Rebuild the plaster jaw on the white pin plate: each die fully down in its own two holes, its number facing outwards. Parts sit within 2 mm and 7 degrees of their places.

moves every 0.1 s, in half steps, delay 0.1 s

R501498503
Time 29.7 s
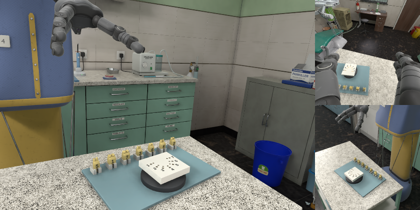C515 R471500373556550434424498435152t500408677i515590678m485590678e372374384

B500505500
B500517500
B500532500
B500545500
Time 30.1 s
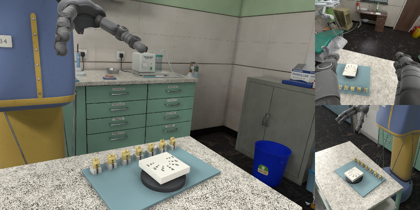C515 R476500376556550434424499435152t500408677i515590678m485590678e379374387

R509500510 B500553500
B500556501
B500552501
B500543500
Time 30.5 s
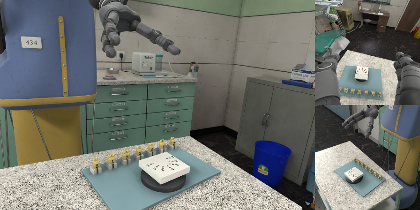C515 R496500387556550434424498435152t500408677i515590678m485590678e394374395

B500530500
B500515500
hold
hold
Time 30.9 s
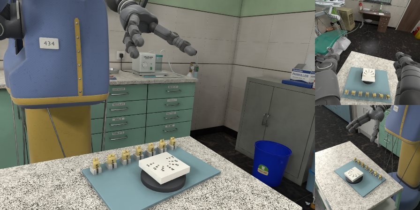C515 R505500392555550434424498435152t500408677i515590678m485590678e405374401

hold
hold
hold
R508510494505500504500t500507500i500493500m500493500
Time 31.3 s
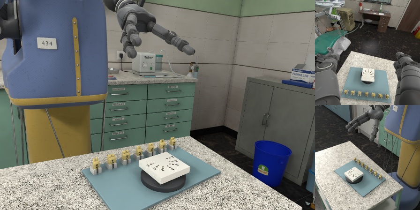C515 R504500391556550434424498435152t500408677i515590678m485590678e405374401

R510524482511502510500t500512500i500488500m500488500
R519542464518504515500t500511500i500489500m500489500
R527556452525504519500t500509499i500490499m500490499
R532568443532504524500t500507499i500489499m500489499e479566400
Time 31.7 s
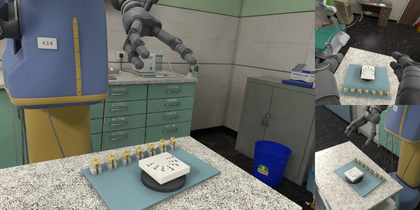C515 R508509384548564440423499437132t500422677i515576678m485576678e403382387

R533572441535504527500t500506500i500489500m500489500
R531568445534504524500t500506500i500495500m500495500
R529562451529504520500t500507500i500496500m500496500
R523548463522502516500t500499500i500497500m500497500
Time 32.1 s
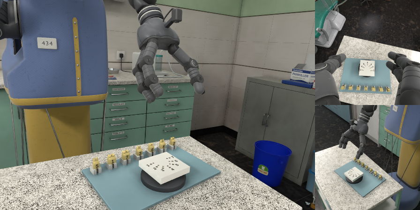C515 R513523373535582454421499439116t500429677i515567678m485567678e402393374

R516530478515500511500t500509502i500488501m500488501
R508512490t500503500i500499500m500499500
R503502499502500501500t500508500i500495500m500495500
Rt500499499i500505500m500505500
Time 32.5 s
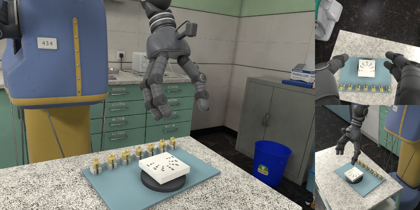C515 R516529368528588462421500439103t500435678i515561678m485561678e403401367

Ri500504500m500504500
hold
hold
R501496504
R502496507
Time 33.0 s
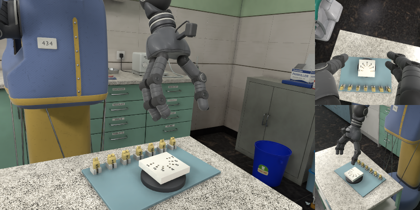C515 R516529368529588463421500439108t500434677i515564678m485564678e403402367

hold
hold
hold
R494502504501508503500t500511500i500493500m500493500
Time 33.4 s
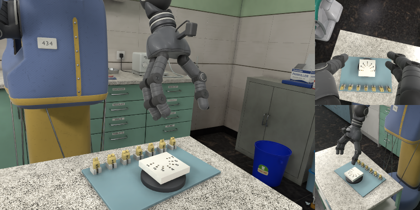C515 R516529369529588462421500439108t500434677i515564678m485564678e403402367

R486506510505520504500t500514500i500489500m500489500
R475514517509534505500i500489500m500489500e525508508
R465522522511546504500i500489500m500489500e529514508
R456530525515558505500t500502500i500488500m500488500e528524499
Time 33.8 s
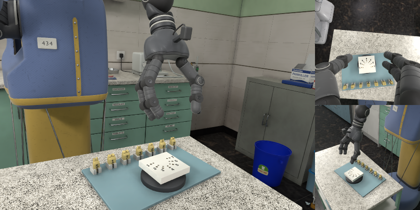C515 R512532371519591463411500455085t500447677i515554678m485554678e406402368

R447536526520568505500t500503500i500488500m500488500e524536485
R440540528522578503500t500508500i500488500m500488500e510546470
R435544531523582500500t500511500i500488500m500488500e497534472
R432546532523584495500t500512500i500488500m500488500e477526467
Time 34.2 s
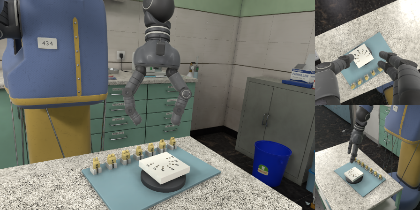C515 R498542377499596474401502513061t500454677i515538678m485538678e409410364

R431546534523582493500t500512500i500487500m500487500e457540447
R432548532523578489500t500513500i500487500m500487500e440562429
R438546527519574487500t500513500i500494500m500494500e430568426
R445542524515564488500e435564436
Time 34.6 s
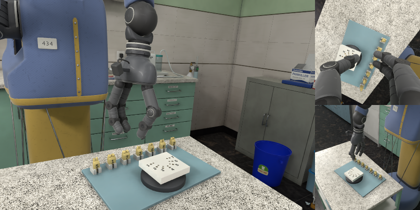C515 R484552383497600491425504566031t500470677i515524679m485524679e397420352

R456538523510554489500t500508498i500492498m500492498e444556447
R468534519507540492500t500504500i500497500m500497500e458546461
R478528514504524495500t500508498i500494498m500494498e473534474
R491518508501512496500t500515494i500489496m500489496
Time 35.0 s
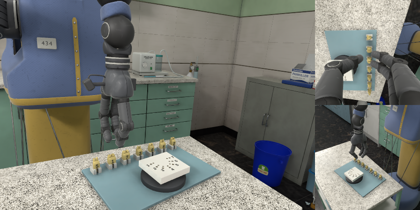C515 R477559387501600496448504585020t500477676i515520678m485519678e390427344

R498512506t500499500i500502500m500502500
R501504503i500505502m500505502
hold
hold
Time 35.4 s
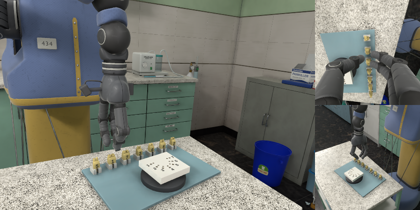C515 R476562387502600497450504587017t500479676i515519678m485519678e388430343

Rt500499501
R501500503
R502506501
R500514500500502500500
R500522500
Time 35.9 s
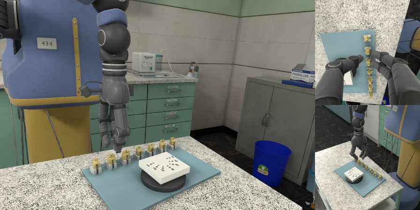C515 R476563387502600497450504587020t500477677i515520678m485520678e388431343

R499530502
R501530503
R501526504t500505500i500496500m500496500
R501516504500500500500i500495500m500495500
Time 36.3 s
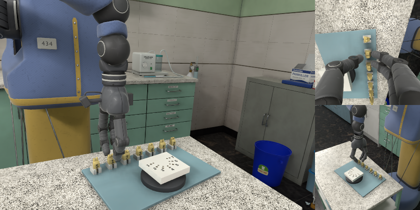C515 R476569386502600497451504587020t500478677i515520678m485520678e390435341

R499510502t500505500i500495500m500495500
R499502502500498500500t500505500i500495500m500495500
R501500503t500501500i500499500m500495500
R501498503500496500500m500495500
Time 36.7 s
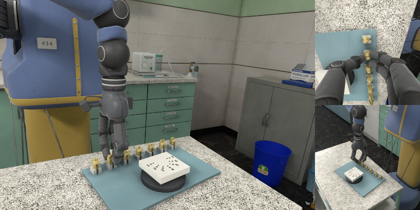C515 R476571387502600497450503587009t500483677i515516679m485513678e390437340

Rm500495500
R499498502499496502500t500501499i500498499m500498499
R501498503499496502500t500505498i500496498m500498498
R501498503t500508497i500493498m500497498
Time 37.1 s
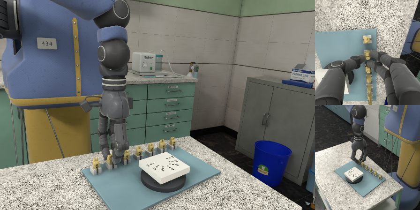C515 R476571387501600497448503585007t500483677i515516678m485509677e391437341

Rt500510496i500492497m500496498
Rt500508497
Ri500491497
R501496503
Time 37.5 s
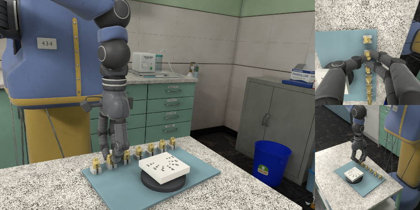C515 R476571387501600497448503585003t500486676i515516678m485506676e391437341

R501488503e496492501
R501476503e492482504
R501458503500502500500e487474506
R504446501500508500500e485470507
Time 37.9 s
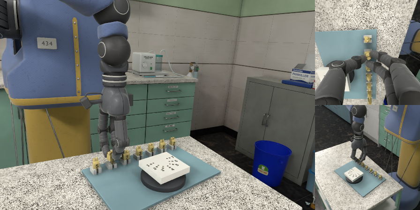C515 R476567387502600497448503585003t500486676i515516679m485505675e389433342

R514440496500522500500
R523442493501538503500
R534454486501556503500
R542468483501570503500
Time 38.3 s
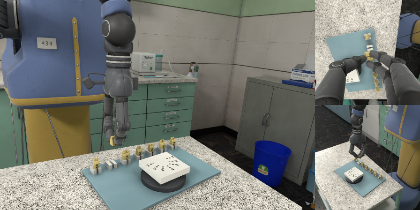C515 R480555385500600498473502596003t500486676i515516679m485505675e389429344

R545484479501582503500e525518500
R550492477504588501500e526526498
R550498477504592501500e527506507
R550500477503592499500e526500511
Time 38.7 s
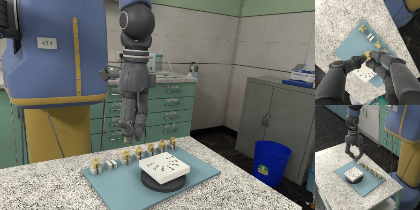C515 R490553379498600502536499593003t500486676i515516679m485505675e395431345

R549496479501588498500e519518500
R544498481503580499500t500506498i500490496e516538491
R537500483503568499500e512536489
R530502487501554498500e509528492
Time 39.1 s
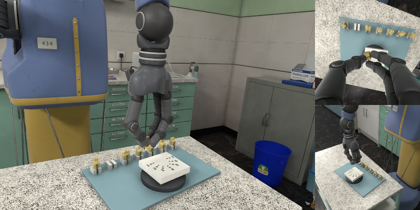C515 R500553374500600504582497557003t500486676i515516678m485505675e399436344

R519504494501536498500e504522493
R511502499501520498500
hold
R501498503498502499500
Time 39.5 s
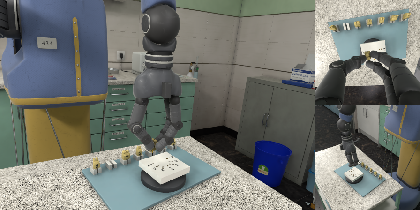C515 R503554373502600505591496541003t500486676i515516678m485505675e399439343

hold
hold
R499500502
R499504502497500501500
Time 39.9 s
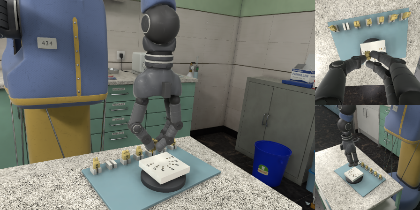C515 R502554373502600504591496541003t500486676i515516678m485505675e399439344

R500506500495498502500
R502508501495498502500e516494510
R501508503495500502500e516486514
R501508504495500502500e514484513
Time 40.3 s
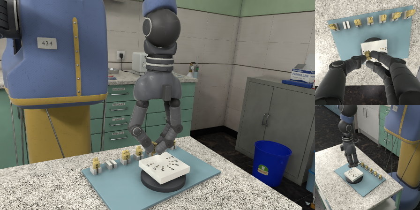C515 R502556373500600502591499542003t500486676i515516678m485505675e401438345

R501508503e513484513
R499510502e508492507
R499510502498500499500
R501508503
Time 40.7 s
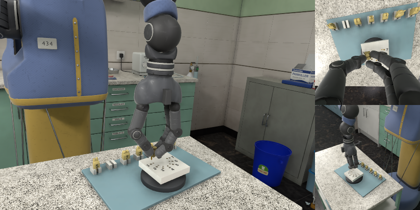C515 R502558373500600500591500542003t500486676i515516678m485505675e404434347

R501508503
R501506503
R499504502
R499504504
